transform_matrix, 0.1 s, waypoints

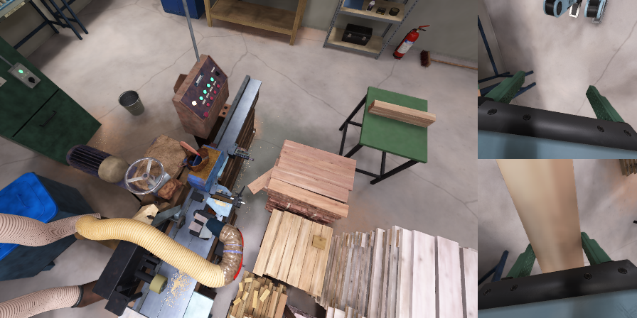R 527 -152 173, -1 35 -94, 0 94 35, 76. L 377 183 211, 0 -41 -91, 0 91 -41, 110. Base. Camera -411 2198 1614, 28 30 -91, 69 -72 -2
right matrix: -1.000 -0.001 -0.009 0.527 -0.004 0.938 0.345 -0.152 0.008 0.345 -0.938 0.173; gripper: 0.076
left matrix: -1.000 -0.002 -0.001 0.377 -0.002 0.914 -0.406 0.183 0.001 -0.406 -0.914 0.211; gripper: 0.110
base: 0.000 0.000 0.000

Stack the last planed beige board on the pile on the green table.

right matrix: -1.000 -0.001 -0.009 0.528 -0.004 0.939 0.344 -0.152 0.008 0.344 -0.939 0.174; gripper: 0.066
left matrix: -1.000 -0.002 -0.001 0.377 -0.002 0.913 -0.408 0.184 0.002 -0.408 -0.913 0.211
base: 0.014 0.003 0.006
